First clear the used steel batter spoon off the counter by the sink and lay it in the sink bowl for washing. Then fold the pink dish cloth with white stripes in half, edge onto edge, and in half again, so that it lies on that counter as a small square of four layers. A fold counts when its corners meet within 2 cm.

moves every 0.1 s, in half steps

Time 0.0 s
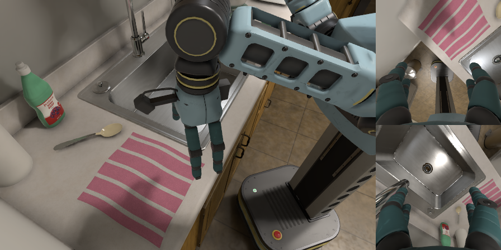C551 R499580423500600500527500404111t519434631i519566631m481566631r481434631e565552453 L507592315500600500473500596112t519566631i519434631m481434631r481566631e578564306

R503498498 L506500499
hold
Re504490488
Rt500501500i500499500m500499500r500501500e509482483
R511504495498496501500t500512500i500488500m500488500r500512500
R523512491497490502500
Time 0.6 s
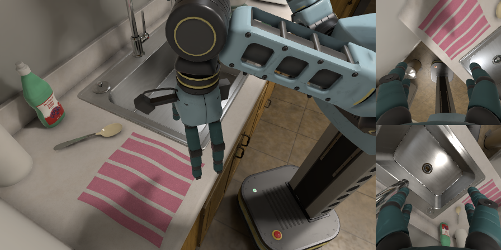C551 R499581423500600500527500404109t519437632i519563632m481563632r481437632e567550452 L507592315500600500473500596112t519566631i519434631m481434631r481566631e579563305

R540526485495480503500t500511500i500489500m500489500r500511500
R558540479491470505500t500511499i500490499m500490499r500510499
R567554476490462506500t500511500i500489500m500490500r500511500
R573566474487456506500t500511500i500489500m500489500r500511500
R564572478489454509500t500512500i500489500m500489500r500511500
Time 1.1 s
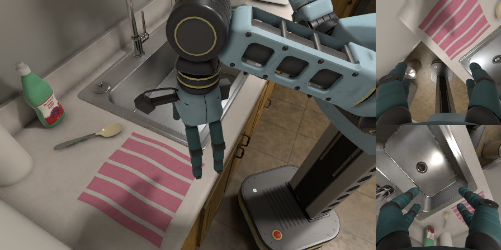C551 R510590419497600494548496412070t519458631i519544631m481544631r481456631e573553462 L507592315500600500473500596112t519566631i519434631m481434631r481566631e579563305

R552572482494452513500t500512500i500489500m500489500r500511500 L503500498
R538568489497452518500t500512500i500489500m500489500r500511500
R527566495502454522500t500512500i500488500m500489500r500512500
R520566498503454524500t500512500i500488500m500488500r500512500
R513568502504454526500t500505500i500488500m500488500r500512500
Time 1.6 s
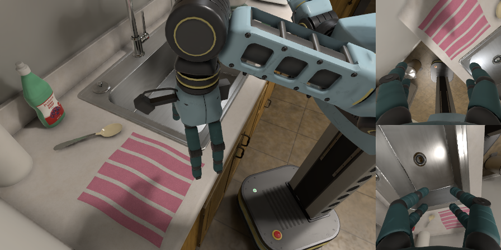C551 R516603418487599491572503431035t519476631i519528632m481528632r481472632e578562474 L507592315500600500473500596112t519566631i519434631m481434631r481566631e578564306

R509570504504454526500t500504500i500494500m500494500r500506500
R504572507504454526500i500495500m500494500r500505500
R502574508506454525500t500506499i500494498m500494498r500506498
R501574506506454525500t500501500i500498500m500498500r500502500
R501572506507456526500
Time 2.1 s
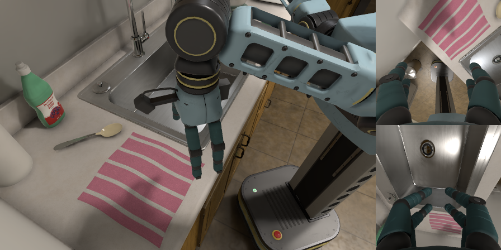C551 R516617420474596487588518456023t519480631i519520631m481521631r481480631e580576483 L507592315500600500473500596112t519566631i519434631m481434631r481566631e578564306

R501572506505454527500
R500570504505454527500
R497566502504454526500e498666513
R493562497504454526500
R491558496505456527500
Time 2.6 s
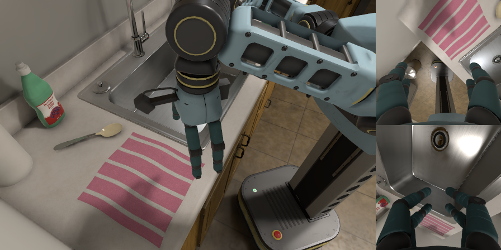C551 R514630420463591479593534484025t519479631i519521631m481522631r481479631e580604487 L507592315500600500473500596112t519566631i519434631m481434631r481566631e578564306

R488554496507456526500
R487550494507456526500
R483544491507456526500
R479540489505456527500
R475536485509458527500
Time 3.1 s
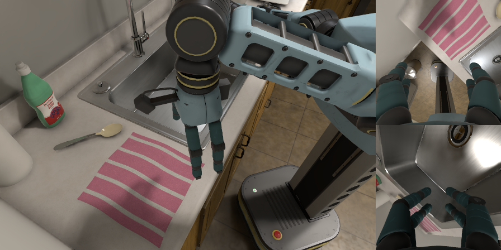C551 R510639419455584470586550512025t519479631i519521631m481522631r481479631e584623485 L507592315500600500473500596112t519566631i519434631m481434631r481566631e578564306

R469532479517460527500
R462528472525464527500
R458524465530466526500
R451518462530468526500
R447512462532468525500
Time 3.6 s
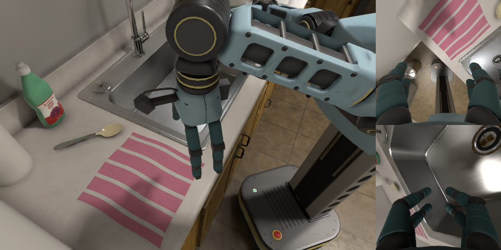C551 R502645412448581471570559540025t519479631i519521631m481522631r481479631e580617486 L507592315500600500473500596112t519566631i519434631m481434631r481566631e578564306

R441502461533470527500
R437494454533470527500e430558446
R434488444533468527500e424556436
R429482438533468527500
R428478436533468527500
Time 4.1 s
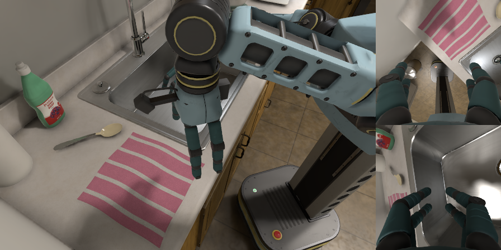C551 R491644405441577476551559562025t519479631i519521631m481522631r481479631e568624477 L507592315500600500473500596112t519566631i519434631m481434631r481566631e578564306

R427478434534468526500
R428476436533468527500
R427476437534468529500
R427476437534468529500
R425476438534468529500
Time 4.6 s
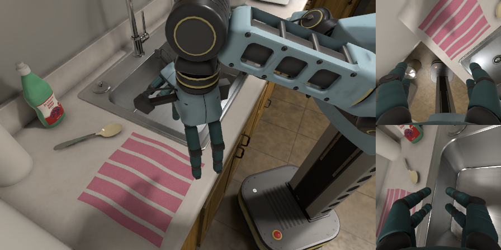C551 R475640392432570479523548584025t519479631i519521631m481522631r481479631e556628463 L507592315500600500473500596112t519566631i519434631m481434631r481566631e578564306

R425478438533468527500
R426478440533468527500
R428478439533468527500
R427478441533468527500
R427480441533468527500
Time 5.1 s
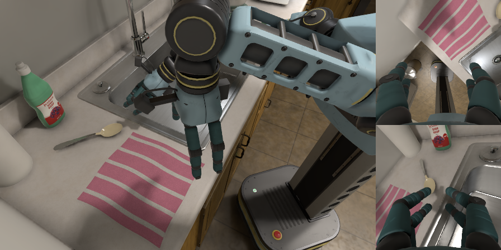C551 R462637381426564478500533595025t519479631i519521631m481522631r481479631e547626451 L507592315500600500473500596112t519566631i519434631m481434631r481566631e578564306

R429482445533468527500
R430486446531468528500
R432490453531468528500
R427496453530472526500
R423500453526474524500
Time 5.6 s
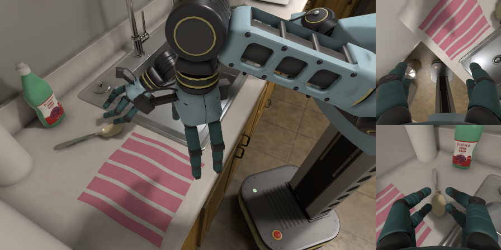C551 R447635369421555474474508596025t519479631i519521631m481522631r481479631e542623440 L507592315500600500473500596112t519566631i519434631m481434631r481566631e578564306

R414512451520482518500
R405522452
R410528459
R423530469
R449524482
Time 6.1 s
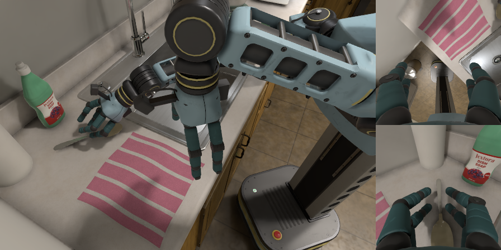C551 R430640361419552472467500594025t519479631i519521631m481522631r481479631e538617422 L506592315500600500473500596112t519566631i519434631m481434631r481566631e578564306

R473514493
hold
hold
hold
hold
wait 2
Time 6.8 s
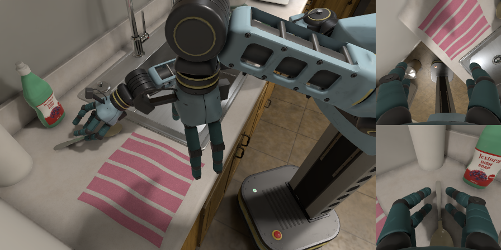C551 R427641360419551472467500595025t519479631i519521631m481522631r481479631e538615415 L507592315500600500473500596112t519566631i519434631m481434631r481566631e578564306

R505496501
R508496502
R510496501
hold
hold
hold
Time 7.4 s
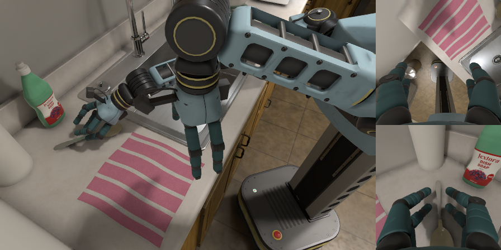C551 R428641360419551472468500595025t519479631i519521631m481522631r481479631e538616417 L507592315500600500473500596112t519566631i519434631m481434631r481566631e578564306

hold
R504498500500498500500
R505502501501498497500
R507508503502496496500
R508510505501496495500
R508512505501496495500
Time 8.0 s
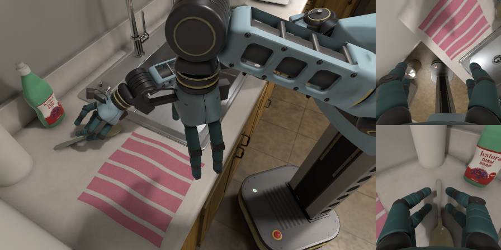C551 R428642361420553471466500594025t519479631i519521631m481522631r481479631e538616417 L507592315500600500473500596112t519566631i519434631m481434631r481566631e578564306

R508514505501498495500
R508514505501498495500
R507514503
R505514501
R504514500
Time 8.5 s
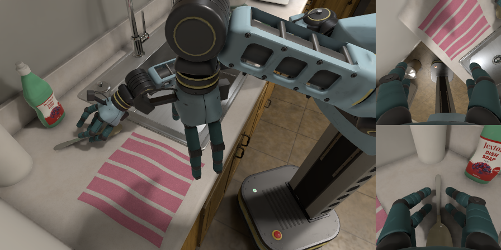C551 R429646361422556471465500594025t519479631i519521631m481522631r481479631e538616417 L507592315500600500473500596112t519566631i519434631m481434631r481566631e578564306

R504514500
R504514500
R505514501
R505514501
R504498500
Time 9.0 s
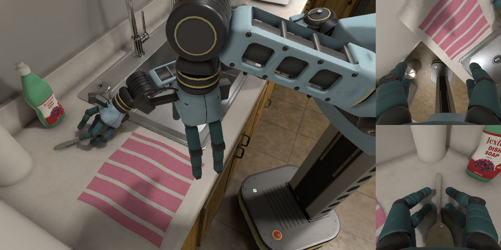C551 R429647361422555470465500594025t519479631i519521631m481522631r481479631e538617416 L507592315500600500473500596112t519566631i519434631m481434631r481566631e578564306

hold
Rm500499500
hold
Rm500499499r500500499
Rm500499499
R505496501
R505490501
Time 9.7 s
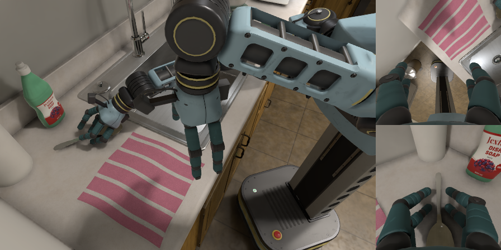C551 R429647361422556471465500594025t519479631i519521631m481521631r481479631e538616416 L507592315500600500473500596112t519566631i519434631m481434631r481566631e578564306

R504486502
R504486502r500500501
hold
hold
Rt500506500i500494500m500496501r500505500
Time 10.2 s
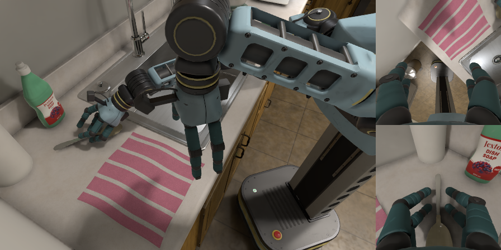C551 R429646362422556471465500594025t519479631i519521631m481520631r481479631e538616416 L507592315500600500473500596112t519566631i519434631m481434631r481566631e578564306

Rr500506500
Rt500506500i500494500r500506500
Rt500506500i500494500m500495500r500506500
Rt500506500i500494500m500494500r500506500
Rt500506500i500494500m500494500r500506500
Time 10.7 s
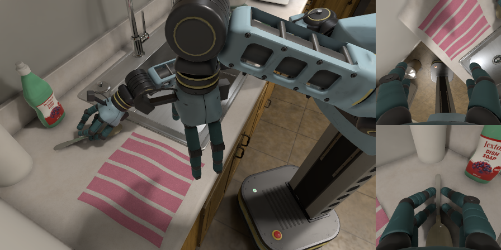C551 R429646362422556471465500594006t519489631i519512632m481513631r481488631e538616416 L507592315500600500473500596112t519566631i519434631m481434631r481566631e578564306

Rt500506500i500494500m500494500r500506500
Rt500506500i500494500m500494500r500506500
Rt500502499i500497499m500497499r500503499
Rt500503497i500494496m500492496r500507496
R504496500t500502498i500495497m500494497r500506497
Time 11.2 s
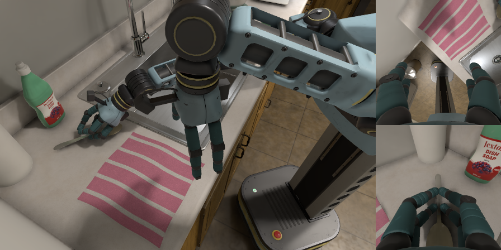C551 R429646362422556471465500594000t519494630i519507631m481510631r481491631e538616416 L507592315500600500473500596112t519566631i519434631m481434631r481566631e578564306

R507488500t500502499i500496498r500505497
R508478502
R511464503
R512452504502500499500
R516440504502498496500
